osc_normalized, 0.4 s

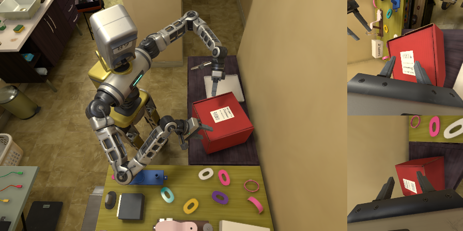R 496 -59 309, 66 44 -61, -45 -43 -79, 60. L 447 188 301, 18 -62 -76, -21 73 -65, 50. Base. Camera 581 -461 1113, -28 45 -85, 89 45 -5

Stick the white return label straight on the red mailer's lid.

[0.000, 0.000, 0.000, 0.000, 0.000, 0.000, -0.09, -0.084, 0.103, 0.084, 0.000, 0.000, 0.000, 0.10, 0.000, 0.000, 0.000]
